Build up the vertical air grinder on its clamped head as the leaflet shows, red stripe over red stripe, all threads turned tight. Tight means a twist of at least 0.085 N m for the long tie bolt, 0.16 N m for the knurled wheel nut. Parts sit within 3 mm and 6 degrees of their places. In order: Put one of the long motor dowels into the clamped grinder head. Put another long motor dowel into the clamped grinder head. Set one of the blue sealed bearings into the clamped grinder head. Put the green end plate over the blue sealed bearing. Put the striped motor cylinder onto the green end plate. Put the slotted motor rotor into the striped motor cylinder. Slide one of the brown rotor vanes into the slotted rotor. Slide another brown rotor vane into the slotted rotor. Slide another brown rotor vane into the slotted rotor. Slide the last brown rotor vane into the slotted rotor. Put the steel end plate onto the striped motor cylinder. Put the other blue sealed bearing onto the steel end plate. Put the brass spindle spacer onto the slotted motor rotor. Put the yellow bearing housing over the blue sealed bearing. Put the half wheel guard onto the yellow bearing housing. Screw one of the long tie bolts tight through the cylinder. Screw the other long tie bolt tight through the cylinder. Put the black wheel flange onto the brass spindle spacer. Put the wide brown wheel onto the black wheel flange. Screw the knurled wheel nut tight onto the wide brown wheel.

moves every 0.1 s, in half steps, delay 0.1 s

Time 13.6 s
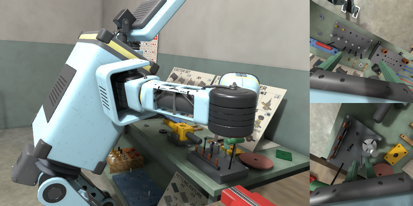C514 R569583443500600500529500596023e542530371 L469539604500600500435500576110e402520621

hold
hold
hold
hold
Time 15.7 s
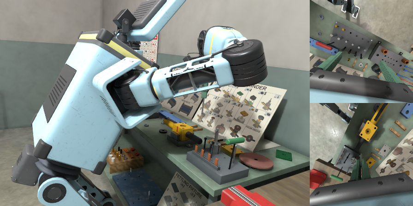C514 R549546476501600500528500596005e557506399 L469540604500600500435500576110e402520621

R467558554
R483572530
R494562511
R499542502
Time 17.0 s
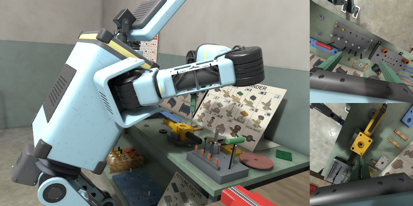C514 R543564487501600500528499596005e562509413 L469539604500600500435500576110e402520621

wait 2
R500504500
R500508500
R500510500
R500510500
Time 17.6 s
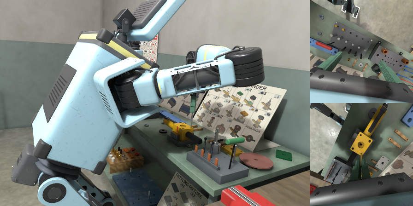C514 R544565487501600500528500596005e562509413 L469539604500600500435500576110e402520621

R500510500
R500510500
R500510500
R500510500
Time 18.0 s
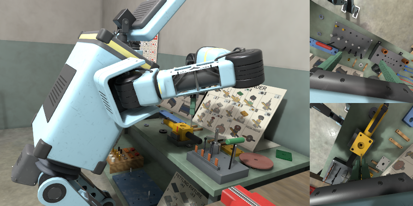C514 R543567487501600500528500596005e563510413 L469539604500600500435500576110e402520621

R500510500
R500510500
R500510500
R500510500
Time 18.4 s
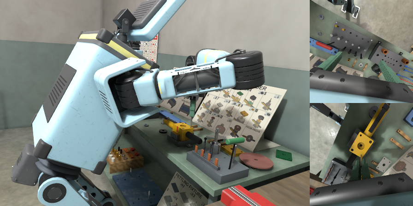C514 R543569487501600500528500596005e563511413 L469539604500600500435500576110e402520621

hold
hold
R500500500
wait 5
R500500500500500500511
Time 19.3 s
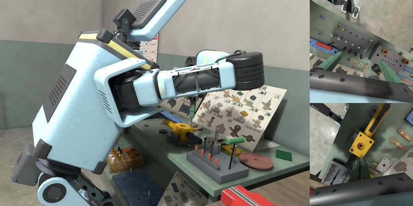C514 R543570487501600500528500596005e563512414 L469539604500600500435500576110e402520621

hold
hold
hold
hold
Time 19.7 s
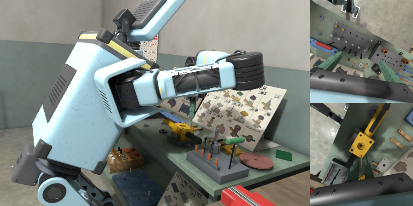C514 R543570487501600500528500596016e563512414 L469539604500600500435500576110e402520621

hold
R500476500
R501454496500502500500
R513452477500514500500
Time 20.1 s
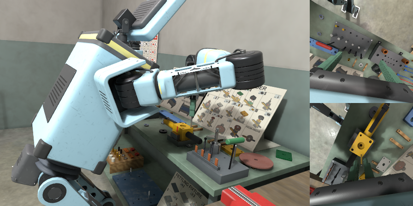C514 R544567487501600500528499596016e563511413 L469539604500600500435500576110e402520621

R525464454500530500503
R540482432500548500500
R548498415500562500500e470516408
R550504410502568501500e462524405
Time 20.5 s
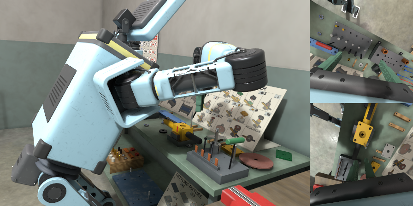C514 R550561476501600500553499585019e560510403 L469539604500600500435500576110e402520621

R550504410502568501500e458528410
R553506409500568500500
R553506409500570500503
R551506408499568502500
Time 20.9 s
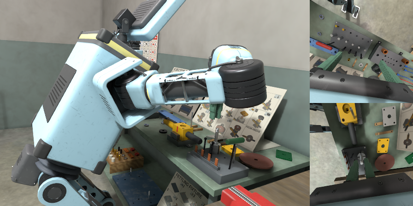C514 R561562456500600501588499547020e551517383 L469539604500600500435500576110e402520621

R549508412497566501500
R544522420498556499500
R537536435498542499500
R524540458498524499500
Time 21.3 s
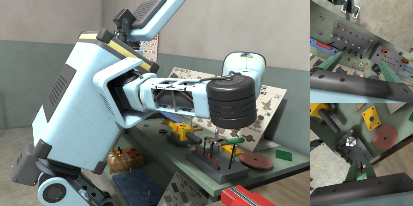C514 R571565438499600500600501503022e542525370 L469539604500600500435500576110e402520621

R511534481
R504520495
R502506501500500500500
hold
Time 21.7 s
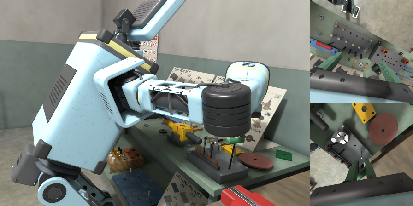C514 R573571434500600500600500496022e538528367 L469539604500600500435500576110e402520621

hold
R500518500501500498500
R499536502
R499540502
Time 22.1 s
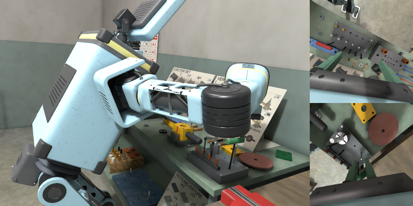C514 R574574434500600500600500496022e538529367 L469539604500600500435500576110e402520621

R500538500
R500532500
R500526500
R500516500
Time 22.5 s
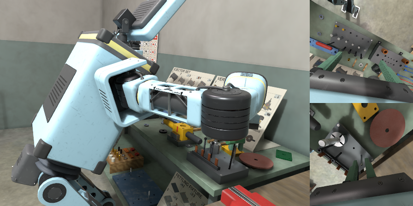C514 R574581434500600500600500496022e538530366 L469539604500600500435500576110e402520621

hold
hold
hold
R500500500502498501479
hold
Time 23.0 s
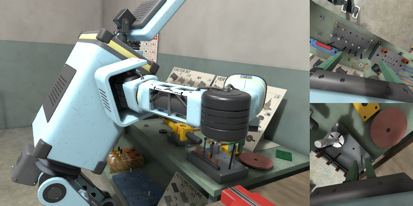C514 R573583434500600500600500496022e538531366 L469539604500600500435500576110e402520621

R500500500500500500500
hold
hold
hold
hold
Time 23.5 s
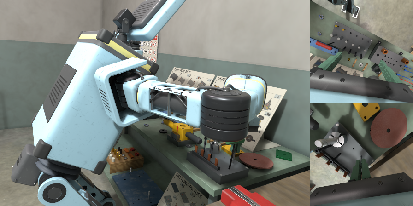C514 R574583434500600500600500496005e538531366 L469539604500600500435500576110e402520621

hold
R500478500
R500454500
R496438505
R492430510e507478509
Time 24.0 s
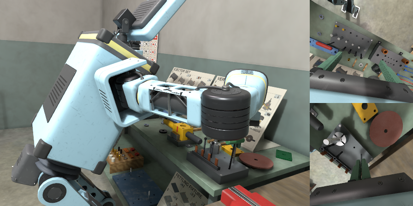C514 R573577434500600500600500496005e538530366 L469539604500600500435500576110e402520621

R487416517e512468515
R482402525
R474402537
R465410549
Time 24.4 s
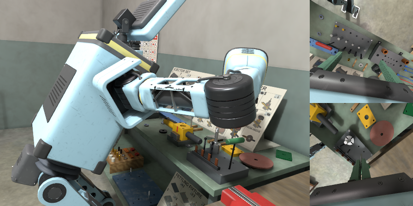C514 R570557439500600501600500496005e540524369 L469540604500600500435500576110e402520621

R453436566500502500500
R441460579e530448551
R436482587500500500500e529444560
R434496589
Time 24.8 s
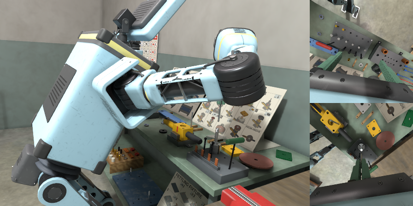C514 R559545453500600500600500496005e547514379 L469539604500600500435500576110e402520621

R434502589
R434502589
R435502591e522452591
R435504591500500500500e517452598
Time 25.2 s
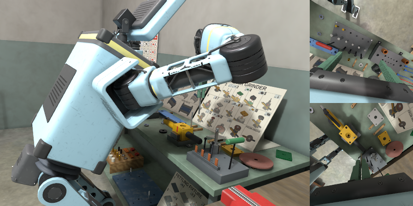C514 R545545473500600500600500496005e554503395 L469539604500600500435500576110e402520621

R436518587e524480603
R441538581e525500601
R453560564
R466570545
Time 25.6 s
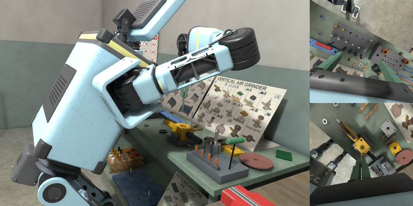C514 R531550491500600499600500496005e559497418 L469540604500600500435500576110e402520621

R481562527
R491544514
R496524505
R500508500
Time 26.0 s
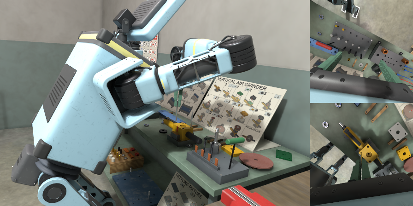C514 R527562496500600499600500496005e561501428 L469539604500600500435500576110e402520621

hold
hold
R500508500
R500514500
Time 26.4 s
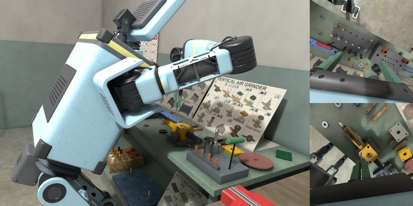C514 R528562496500600499600500496005e562502428 L469539604500600500435500576110e402520621

R498512499
hold
R500500500
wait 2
R500504500
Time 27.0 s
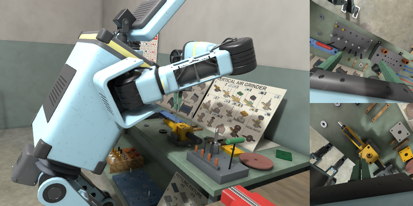C514 R527564496500600499600500496005e562503428 L469539604500600500435500576110e402520621

R500508500
R500510500
R500510500
R500510500
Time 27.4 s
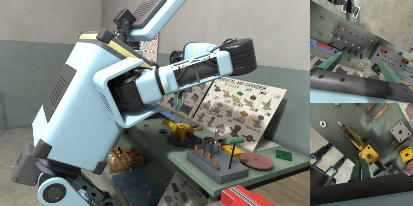C514 R527566496500600499600500496005e562503428 L469539604500600500435500576110e402520621

R500510500
R500510500
R500510500e500498500
R500510500
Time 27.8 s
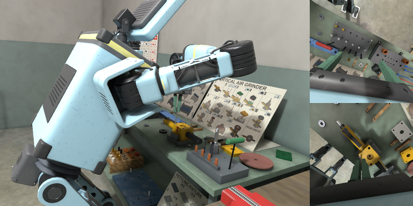C514 R527568496500600499600500496005e563504429 L469539604500600500435500576110e402520621

R500508500
R500510500
R500510500
hold
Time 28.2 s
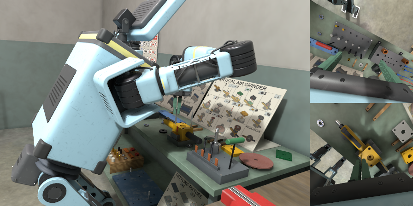C514 R527570496500600499600500496005e563505429 L469539604500600500435500576110e402520621

hold
R500500500
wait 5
R500500500500500500511
hold
hold
hold
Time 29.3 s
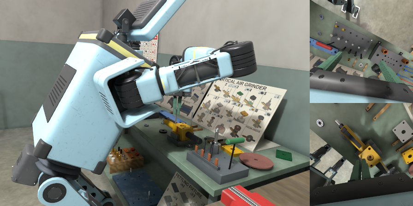C514 R527570496500600499600500496005e563505429 L469539604500600500435500576110e402520621

hold
hold
hold
hold
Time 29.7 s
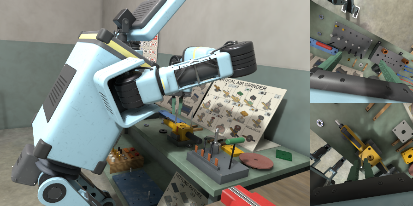C514 R527570496500600499600500496016e563505429 L469539604500600500435500576110e402520621

R500478500
R497456501500500500504
R489448513501494498500
R476454530500488500512
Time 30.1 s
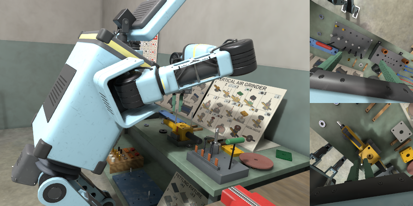C514 R527566496500600500600500496018e562503429 L469539604500600500435500576110e402520621

R459472549500478500500
R448490562500470500511e485482582
R441500568500466500500
R440504570500466500511
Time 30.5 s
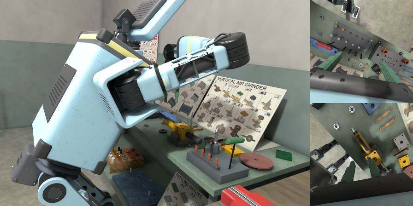C514 R519559505500600500599500511041e559498441 L469539604500600500435500576110e402520621

R440514570502466501500
R440524570502466501506
R444542567502472501500e470520587
R450560561500478500500e470526581
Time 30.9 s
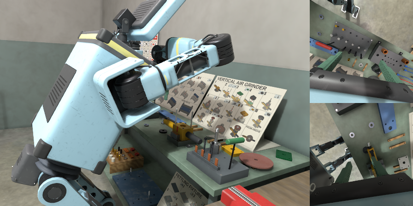C514 R506562521500600500593500536058e554500461 L469539604500600500435500576110e402520621

R459578547500484500500e477538568
R471588534502492501500e482544555
R478588524
R484578520502500501503
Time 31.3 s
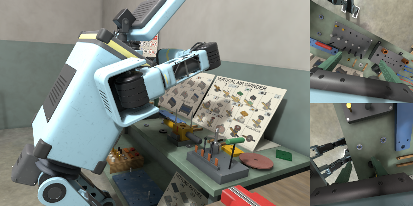C514 R497578531500600500588500547058e549507477 L469540604500600500435500576110e402520621

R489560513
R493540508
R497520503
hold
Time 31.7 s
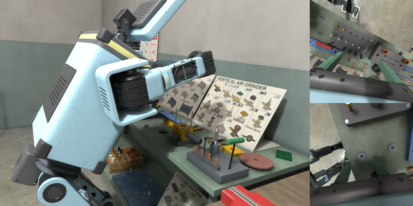C514 R494591535500600500588500547061e547514483 L469539604500600500435500576110e402520621

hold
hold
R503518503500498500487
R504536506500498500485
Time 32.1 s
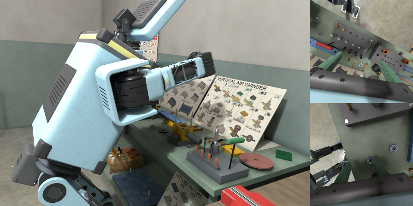C514 R494592535500600501588500547061e547515483 L469539604500600500435500576110e402520621

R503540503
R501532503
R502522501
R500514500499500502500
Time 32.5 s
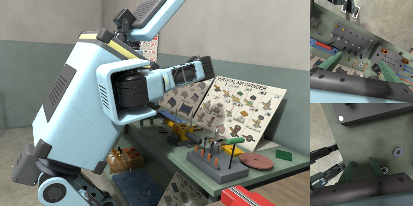C514 R495599536500600501588500548046e547519485 L469539604500600500435500576110e402520621

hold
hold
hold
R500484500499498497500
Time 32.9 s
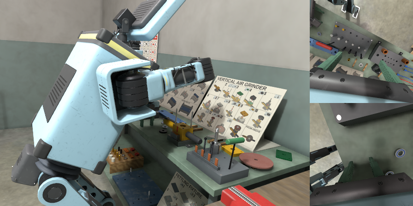C514 R495601536499600500588501548046e547521484 L469539604500600500435500576110e402520621

R500466500499494497509
R497462501501482498500
R498474499501470498507
R500482500498468499500
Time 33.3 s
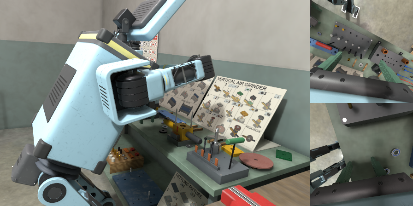C514 R495595536500600500585500553055e547518484 L469539604500600500435500576110e402520621

R500486500498474499500
R500492500500486500500
hold
hold
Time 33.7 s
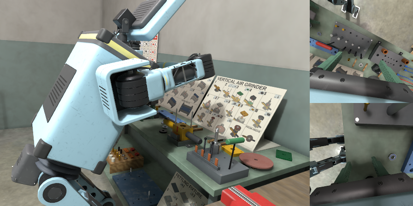C514 R495592536501600500573500568060e547517484 L469539604500600500435500576110e402520621

R509478505500494500500e497482497
R517456511500482500497
R523454513500464500500
R525468513498446499500
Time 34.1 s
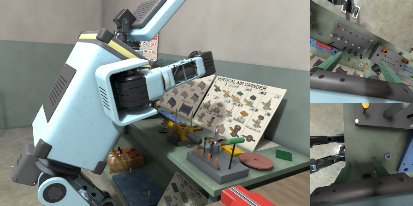C514 R497587537501600500569499573057e547514482 L469539604500600500435500576110e402520621

R525480513497436501500
R523488513497434501500
R521492512498434499500
R519494511500434500497
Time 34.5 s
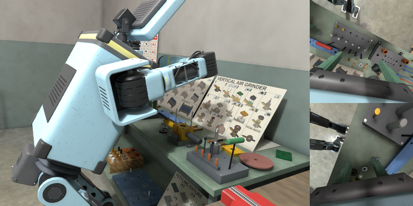C514 R502582539500600500531500595057e549515480 L469539604500600500435500576110e402520621

R519498511500434500500
R519500511500434500500
R519500511498434499500
R520500509497434501497
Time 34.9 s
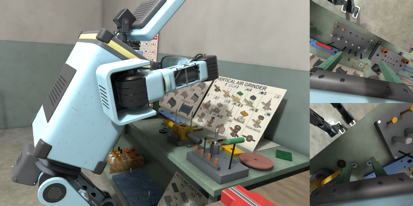C514 R506582542500600500482500598054e550518480 L469539604500600500435500576110e402520621

R519500511499434502500
R519500511500434500500
R519500511498436499500e500500500
R517500511498436499497
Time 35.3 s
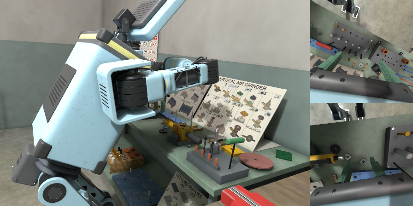C514 R510582544500600500437500578051e551521479 L469539604500600500435500576110e402520621

R517500511500434500500
R519500511499434502500
R520500509500436500500
R518500509500442500500
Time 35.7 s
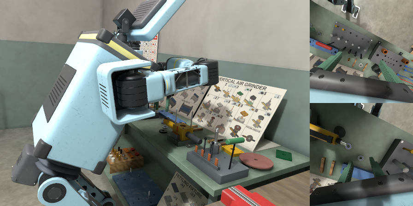C514 R515582547500600500408500539048e551522479 L469539604500600500435500576110e402520621

R512500507500454500500
R509500505500468500497
R505500504500484500497
hold
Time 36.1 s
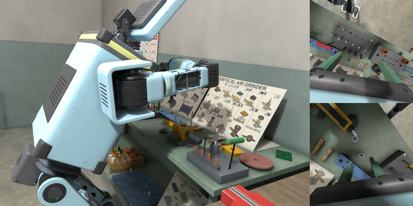C514 R518582548500600501400500505046e552523479 L469539604500600500435500576110e402520621

hold
R498500499500500500500
hold
hold
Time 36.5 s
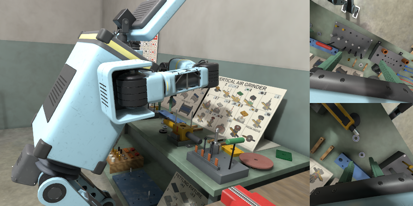C514 R518582548500600500400500503045e552524479 L469539604500600500435500576110e402520621

hold
R500522500
R500546500
R499560502498500499500
R499562502
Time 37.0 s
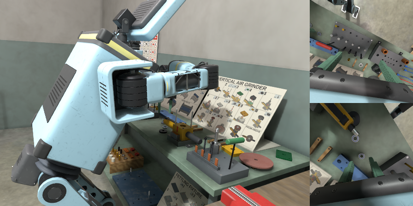C514 R518586548500600500400500503045e552526480 L469539604500600500435500576110e402520621

R501558503
R502550501
R500534500
R500518500
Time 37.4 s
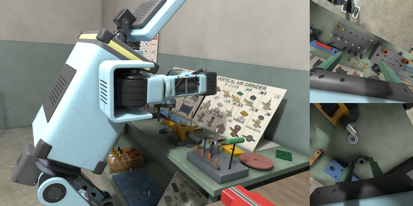C514 R518599549500600499400500503045e551533481 L469539604500600500435500576110e402520621

R500508500
hold
hold
R500500500
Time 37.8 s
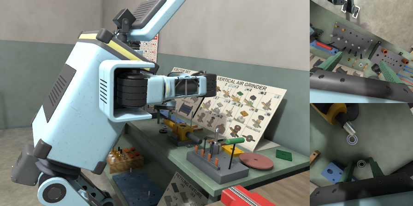C514 R518601549499600500400499503045e551534481 L469539604500600500435500576110e402520621

R500494500
hold
hold
hold
hold
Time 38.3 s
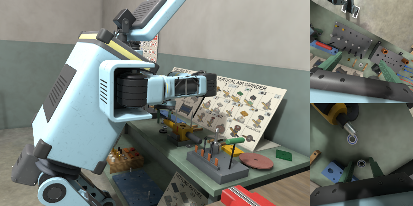C514 R518600549500600500400500503045e551534481 L469539604500600500435500576110e402520621

R500498500
R500496500
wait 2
R500500500500500500460
R500500500500500500460
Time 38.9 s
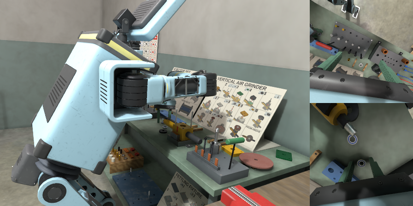C514 R518600549500600500400500503045e551533481 L469539604500600500435500576110e402520621

R500500500500500500460
R500500500500500500471
hold
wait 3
R500476500
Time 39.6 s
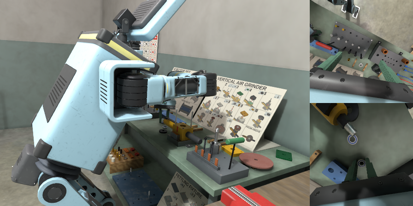C514 R518599549500600500400500503024e551533481 L469539604500600500435500576110e402520621

R500450500
R500436500
R500434500e499460496
R500432500e497456497
